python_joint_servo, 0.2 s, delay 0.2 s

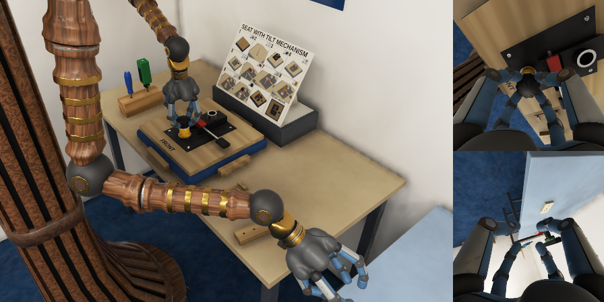R joints 2 -14 48 101 -3 -45 0, 367 -771 942, 35 -65 -67, 58 -41 70, 53, tips 0 -37 179, 36 0 179, 0 36 179, -37 0 179. L joints 33 68 -127 111 54 -67 -66, 453 64 945, -1 0 -100, 93 36 -1, 45, tips 0 31 178, 32 0 178, 0 -34 178, -33 0 178. Torso joints 624. Base. Camera -158 -1012 1772, 47 62 -62, 79 -61 -2
right.servo_j([0.028, -0.245, 0.845, 1.764, -0.052, -0.788, 0.003])
right.gripper.move(0.053)
right.move_thumb(0.000, -0.037, 0.179)
right.move_index(0.036, 0.000, 0.179)
right.move_middle(0.000, 0.036, 0.179)
right.move_ring(-0.037, 0.000, 0.179)
left.servo_j([0.579, 1.192, -2.218, 1.937, 0.945, -1.170, -1.156])
left.gripper.move(0.045)
left.move_thumb(0.000, 0.031, 0.178)
left.move_index(0.032, 0.000, 0.178)
left.move_middle(0.000, -0.034, 0.178)
left.move_ring(-0.033, 0.000, 0.178)
torso.move(0.624)
base.move(0.000, 0.000, 0.000)

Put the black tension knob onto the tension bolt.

right.servo_j([0.028, -0.245, 0.845, 1.766, -0.050, -0.790, 0.002])
right.gripper.move(0.054)
right.move_thumb(0.000, -0.036, 0.179)
right.move_index(0.037, 0.000, 0.179)
left.servo_j([0.439, 1.350, -2.339, 1.937, 1.015, -0.977, -1.850])
left.gripper.move(0.030)
left.move_thumb(0.000, 0.017, 0.171)
left.move_index(0.011, 0.000, 0.168)
left.move_middle(0.000, -0.013, 0.168)
left.move_ring(-0.012, -0.001, 0.168)
